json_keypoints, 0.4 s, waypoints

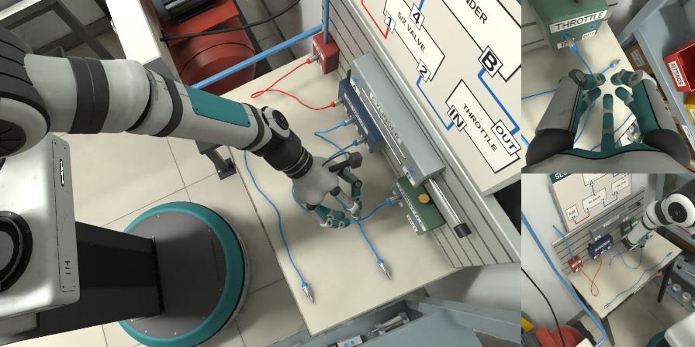R 683 -55 132, 46 -58 -67, -87 -42 -23, 24, tips 0 -21 147, 20 -6 146, 12 16 146, -12 16 146, -19 -6 147. Camera 594 -171 884, -8 31 -95, 96 -23 -16
{"arm": {"points": [627.5, 15.0, 212.0, 702.3, -45.7, 137.0, 663.5, -64.5, 126.7], "thumb": [0.0, -20.6, 147.0], "index": [19.6, -6.3, 146.5], "middle": [12.0, 16.1, 146.4], "ring": [-11.8, 16.0, 146.4], "little": [-19.1, -6.0, 146.5]}}

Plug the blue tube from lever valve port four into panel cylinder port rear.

{"arm": {"points": [691.5, -47.3, 143.6, 741.9, -122.8, 62.0, 698.8, -128.3, 52.5], "thumb": [0.0, -20.6, 147.1], "index": [19.1, -6.2, 146.1], "middle": [12.3, 16.4, 146.5], "ring": [-12.2, 16.2, 146.6], "little": [-18.7, -5.9, 146.1]}}
